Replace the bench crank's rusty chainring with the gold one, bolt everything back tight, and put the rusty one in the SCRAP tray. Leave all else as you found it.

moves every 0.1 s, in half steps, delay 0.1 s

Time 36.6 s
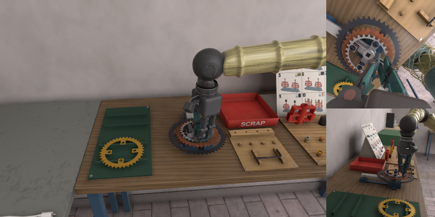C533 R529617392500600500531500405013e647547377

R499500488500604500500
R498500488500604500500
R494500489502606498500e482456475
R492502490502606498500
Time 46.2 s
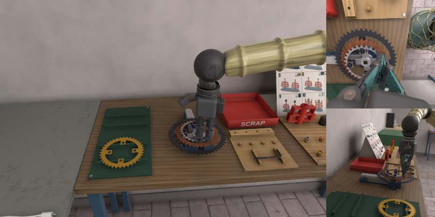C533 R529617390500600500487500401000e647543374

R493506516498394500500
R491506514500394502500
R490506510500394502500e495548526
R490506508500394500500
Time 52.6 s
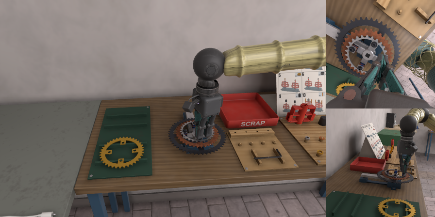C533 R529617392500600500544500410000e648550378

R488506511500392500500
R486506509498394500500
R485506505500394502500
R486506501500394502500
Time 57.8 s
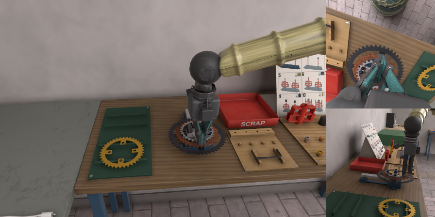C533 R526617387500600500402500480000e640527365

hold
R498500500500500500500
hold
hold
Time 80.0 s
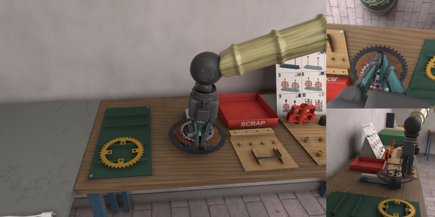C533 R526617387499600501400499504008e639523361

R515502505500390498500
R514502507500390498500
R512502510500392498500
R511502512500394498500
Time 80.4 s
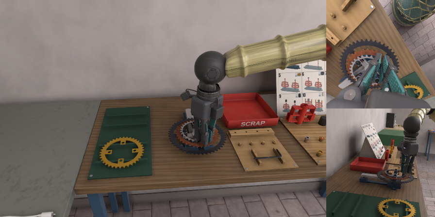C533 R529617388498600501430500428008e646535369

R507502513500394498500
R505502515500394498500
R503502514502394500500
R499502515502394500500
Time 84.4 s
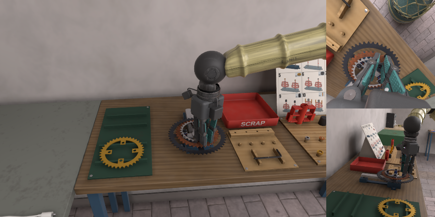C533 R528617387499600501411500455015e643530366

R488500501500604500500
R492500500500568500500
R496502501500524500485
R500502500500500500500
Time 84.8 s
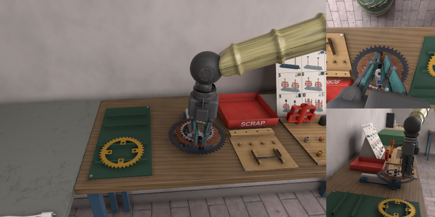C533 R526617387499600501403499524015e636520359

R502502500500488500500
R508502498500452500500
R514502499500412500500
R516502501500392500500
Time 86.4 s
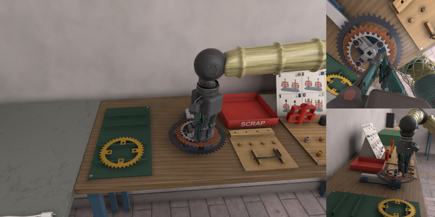C533 R529617393499600500567501426008e649553379

R488502509500392500500e492540522
R487502505500392500500e490542522
R486502503502394502500
R486500501502394502500
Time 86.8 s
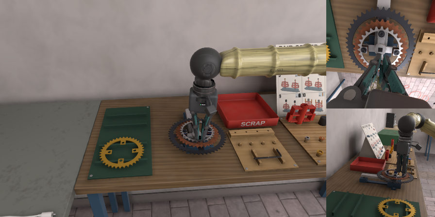C533 R527617394500600500600500496008e646561384

R487498497500392502500
R489496496500402502500
R493496497500442502500
R496496501500480500500
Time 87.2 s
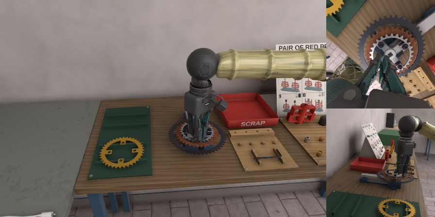C533 R524617393499600500574500567008e644567387

hold
hold
R498496502502504502510
R499498504502516502507
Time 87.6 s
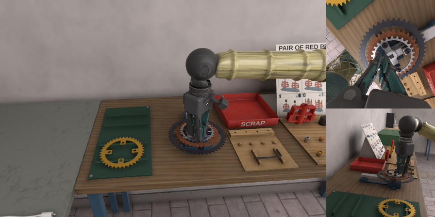C533 R524617393500600500569500573008e644567387

R503498505500552500500
R509500506500588500500e508482490
R513498505500604500500e514478487
R513500501500608500500e513472485
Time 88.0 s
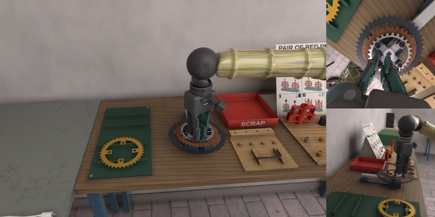C533 R525617394499600501591500542015e645565386

R512498499500606500500e513468483
R512498498500604500500e513470483
R513500495500602500500
R511500494500602500500
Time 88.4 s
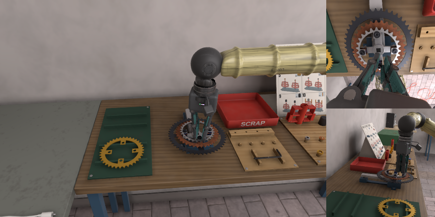C533 R528617394499600501593501464015e648558382

R509498492500602500500
R508498488500602500500
R506500491500572500500
R501502496500530500485
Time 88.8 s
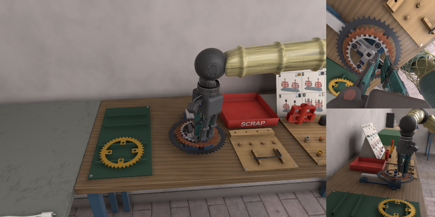C533 R530617392499600501542501409015e649550378

R500502500500504500500
R498502502500494500500
R497502505500462500500
R494502509500422500500
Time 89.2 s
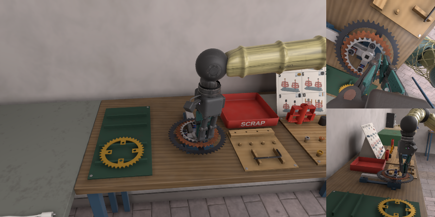C533 R530617392499600501531501405008e649549377

R490502510500400500500e497542523
R488502509502394500500e493546526
R487502507502392500500e490538522
R487502505500392500500
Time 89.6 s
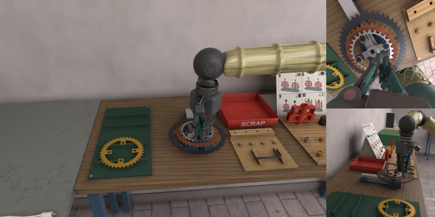C533 R528617394499600501583501445008e648557381

R486502501500394500500
R485502499500394500500
R487500497502394500500
R488498492502394500500
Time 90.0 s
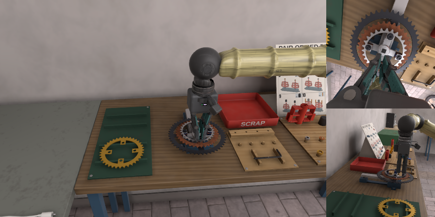C533 R526617394499600500598501522008e646563385

R490496492500406500500e488528513
R495498495500446500500
R498498498
hold
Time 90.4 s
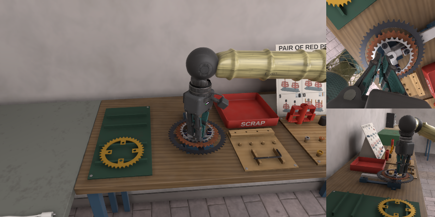C533 R524617393499600501566500575008e644568387

hold
R502482500
R511466504500504500500
R538470514500512498500
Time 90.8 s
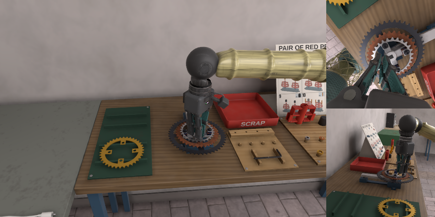C533 R524615393499600501566500576008e644567387

R567488527500522498500
R592498538500528500500
R605500543500532500500
R610498544500536498500e591520468
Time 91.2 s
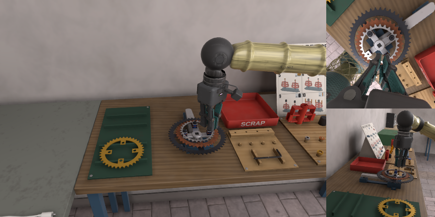C533 R537611398499600501576500565008e656567383

R610498544500536498500
R610500544500534498500
R610498544500534498500
R610498544500536498500
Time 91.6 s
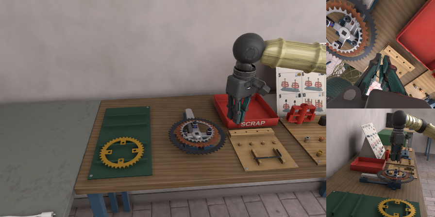C533 R561611408499600500590500543008e676571375

R608500545500534498500
R601502542500532498500e562524462
R589508536500528498500e551526469
R558528524502520498500
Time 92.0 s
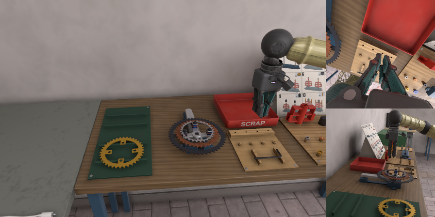C533 R585612418499600500598501519008e692575366

R529548512502510500500
R507558503
R502556500
R500534498500500500500
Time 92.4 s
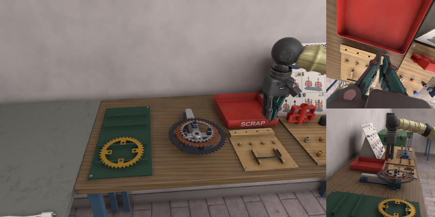C533 R594621422500600500600500509008e697580363

hold
hold
hold
hold
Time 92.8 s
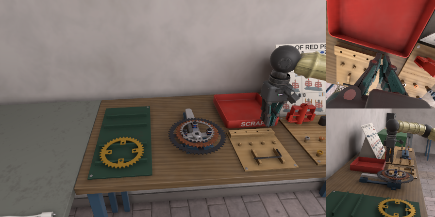C533 R594625422500600500600500509008e698582363

hold
hold
R496498499
hold
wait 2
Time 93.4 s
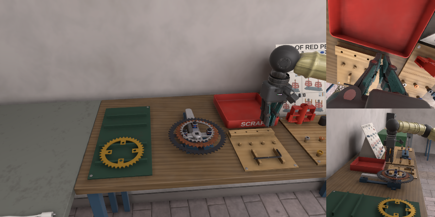C533 R594625421500600500600500509008e698582363

R504512499
R505522497
R503516497
R502504498502500500500
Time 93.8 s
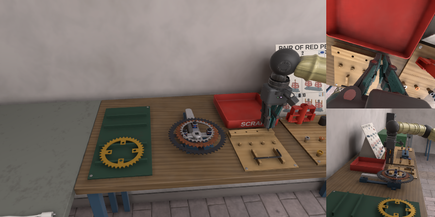C533 R595628421500600500600500509008e699583362

hold
hold
hold
R498502500
R498502500
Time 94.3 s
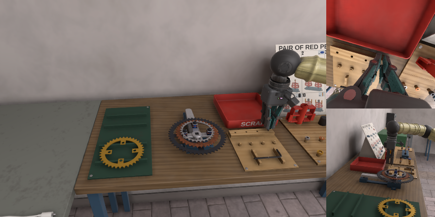C533 R595628421500600501600500509008e699583362

R498504500
R500506500
R500508498
R500508498
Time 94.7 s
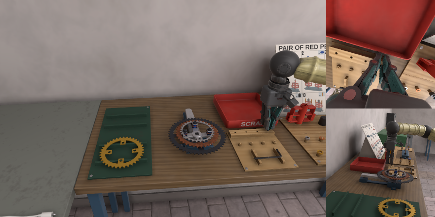C533 R595629421500600501600500509008e699583362

R498508500
R498506500
hold
R500500498
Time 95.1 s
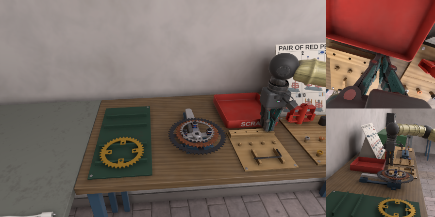C533 R594631421500600501600500509008e699584362

hold
hold
R500498500500500500510
R500498500500500500507
hold
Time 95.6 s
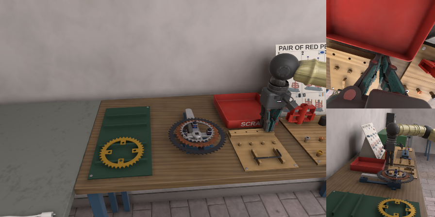C533 R595631421500600501600500509010e699584362

R498494498
R498472498
R500448500
R500432500e496482499
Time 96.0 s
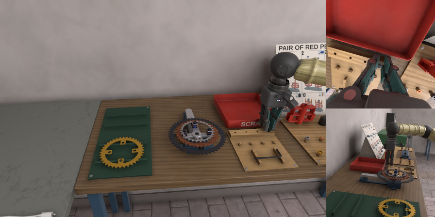C533 R595629421500600501600500509015e699583362

R498430498500504500500e492482502
R489444498500516500500
R479464496500530500500
R464484493500556500500
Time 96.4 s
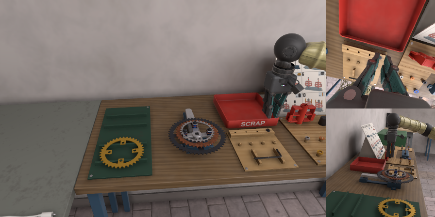C533 R594615421499600501600501504015e697578362

R451494492500580500500
R443500492500590500500
R441500490500592500500
R443500490500594500500e461478520
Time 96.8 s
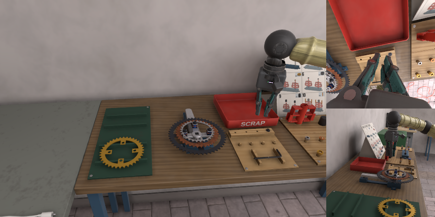C533 R584613419500600501588501452015e691572366

R443498492500594502500
R443500492500594502500
R443500490500594502500
R441498490500596500500
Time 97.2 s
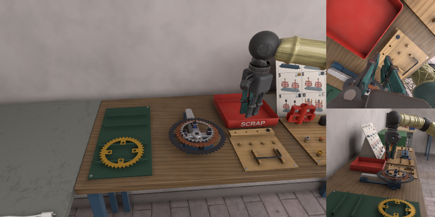C533 R572613418499600501535501406015e682566370

R441498490500598500500
R441500490500598502500e455470512
R441498490500598502500e455472512
R443500490500596500500
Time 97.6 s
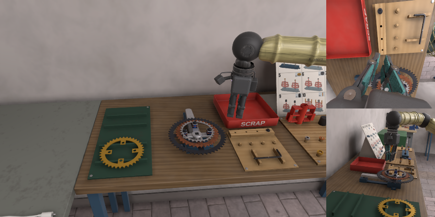C533 R559613416499600501464501407015e672558372

R441500490500596500500
R441498490500596502500
R441498490500598502500
R441500490500600500500e442460498
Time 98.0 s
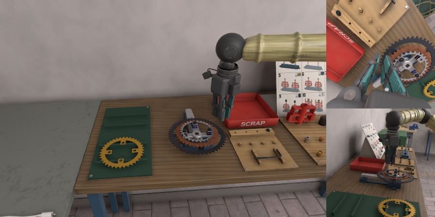C533 R546613413499600501411500455015e660550374

R439500491500602500500e438460497
R439498491500602500500e437456493
R441498490500600502500e437456491
R443500490500596502500e438458489
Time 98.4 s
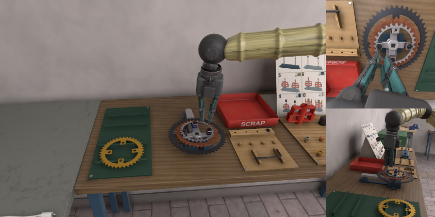C533 R533613411499600500404499529015e646540373

R451500492500580500500e444464487
R464498495500558500500e459472488
R479498496500536500500e476484493
hold
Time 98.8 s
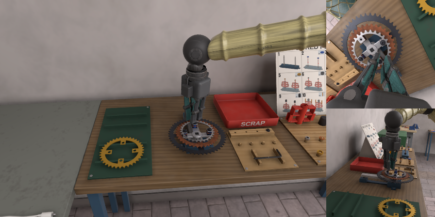C533 R522613410499600501437499578015e634533370

hold
hold
hold
R500510500
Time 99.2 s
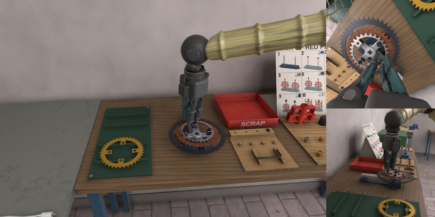C533 R521613410499600501443499582015e633532370

R500520500
R500524500
R502522500
R502514500
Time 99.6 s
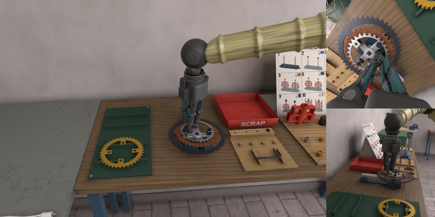C533 R521616410499600501443499582015e632533371

hold
hold
R498500498500500502485
hold
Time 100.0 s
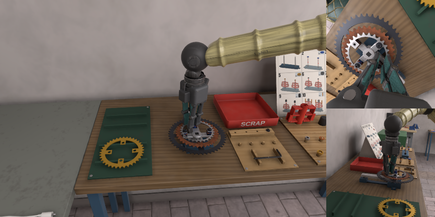C533 R521618410499600501443499582015e632533371

R500500500
hold
hold
hold
R500500500500492500500
